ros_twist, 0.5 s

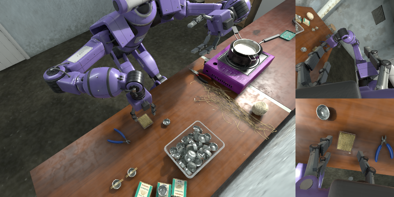R 494 -301 75, 0 0 -100, -4 -100 0, 81. L 512 -2 371, -7 -99 -14, -38 -10 92, 110. Camera 891 -485 801, -51 29 -81, 60 79 -10

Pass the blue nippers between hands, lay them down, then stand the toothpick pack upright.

right_twist: {linear: {x: -0.025, y: 0.001, z: 0.087}, angular: {x: 0.00, y: 0.01, z: 0.00}}
right_gripper: {position: 0.110}
left_twist: {linear: {x: 0.000, y: 0.000, z: 0.000}, angular: {x: 0.00, y: 0.00, z: 0.00}}
left_gripper: {position: 0.110}
